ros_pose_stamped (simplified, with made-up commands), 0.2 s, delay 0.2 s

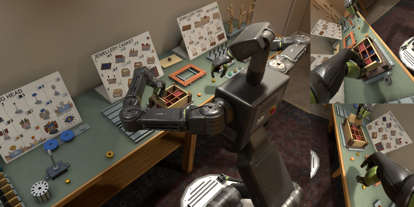R 373 -284 127, 2 1 -100, 65 76 2, 18, tips 15 24 124, 16 70 126, 6 43 74, -10 40 66, -22 39 59. L 477 86 119, 0 2 -100, -4 100 2, 3, tips 15 -36 125, 24 -54 126, 6 -55 126, -9 -40 64, -21 -40 58. Base. Camera -391 886 1125, 56 -50 -67, -67 -74 -1
right_pose: {position: {x: 0.3731, y: -0.2843, z: 0.1274}, orientation: {x: 0.347, y: 0.938, z: 0.006, w: 0.007}}
right_gripper: {position: 0.0183}
right_thumb: {thumb_x: 0.0153, thumb_y: 0.0236, thumb_z: 0.1243}
right_index: {index_x: 0.0156, index_y: 0.0705, index_z: 0.1259}
right_middle: {middle_x: 0.0061, middle_y: 0.0433, middle_z: 0.0741}
right_ring: {ring_x: -0.0098, ring_y: 0.0405, ring_z: 0.0662}
right_little: {little_x: -0.0216, little_y: 0.0394, little_z: 0.0593}
left_pose: {position: {x: 0.4765, y: 0.0862, z: 0.1189}, orientation: {x: -0.021, y: 1.000, z: 0.008, w: 0.002}}
left_gripper: {position: 0.0034}
left_thumb: {thumb_x: 0.0148, thumb_y: -0.0358, thumb_z: 0.1249}
left_index: {index_x: 0.0238, index_y: -0.0537, index_z: 0.1257}
left_middle: {middle_x: 0.0059, middle_y: -0.0548, middle_z: 0.1257}
left_ring: {ring_x: -0.0094, ring_y: -0.0403, ring_z: 0.0638}
left_little: {little_x: -0.0208, little_y: -0.0395, little_z: 0.0576}
base: {forward: 0.0000, left: 0.0000, turn_left: 0.000}

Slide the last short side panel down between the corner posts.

right_pose: {position: {x: 0.3732, y: -0.2840, z: 0.1275}, orientation: {x: 0.347, y: 0.938, z: 0.006, w: 0.007}}
right_gripper: {position: 0.0180}
right_thumb: {thumb_x: 0.0152, thumb_y: 0.0242, thumb_z: 0.1243}
right_index: {index_x: 0.0155, index_y: 0.0701, index_z: 0.1258}
right_middle: {middle_x: 0.0057, middle_y: 0.0439, middle_z: 0.0738}
right_ring: {ring_x: -0.0098, ring_y: 0.0405, ring_z: 0.0664}
right_little: {little_x: -0.0214, little_y: 0.0394, little_z: 0.0594}
left_pose: {position: {x: 0.4758, y: 0.0862, z: 0.1100}, orientation: {x: -0.021, y: 1.000, z: 0.009, w: 0.003}}
left_gripper: {position: 0.0000}
left_thumb: {thumb_x: 0.0151, thumb_y: -0.0389, thumb_z: 0.1242}
left_index: {index_x: 0.0239, index_y: -0.0515, index_z: 0.1253}
left_middle: {middle_x: 0.0058, middle_y: -0.0534, middle_z: 0.1251}
left_ring: {ring_x: -0.0095, ring_y: -0.0404, ring_z: 0.0636}
left_little: {little_x: -0.0214, little_y: -0.0395, little_z: 0.0581}
base: {forward: 0.0000, left: 0.0001, turn_left: 0.000}
